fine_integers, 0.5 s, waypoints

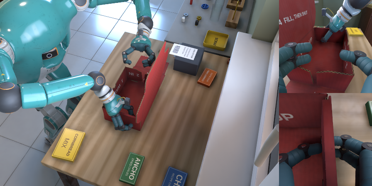R 644 -120 17, 62 3 -79, 19 -97 12, 4, tips 0 -12 127, 12 10 131, -12 8 130. L 536 89 119, 39 -91 -15, -92 -38 -6, 46, tips 0 33 130, 12 -30 130, -12 -32 130. Base. Camera 1011 -631 1000, -34 53 -78, 84 54 0
64379,-12047,1727,29059,3438,10118,435,0,-1240,12746,1152,970,13089,-1152,841,13045,53560,8904,11872,16050,-11345,14435,4640,0,3260,12984,1151,-2961,13041,-1152,-3219,13022,0,0,0

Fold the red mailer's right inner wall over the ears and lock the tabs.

64816,-12114,142,28913,3545,10568,0,0,331,11716,1151,-818,12045,-1152,-861,12007,50245,14162,12903,21133,-8580,8651,4386,0,3147,12906,1152,-2977,13032,-1152,-2966,13000,6,-6,0
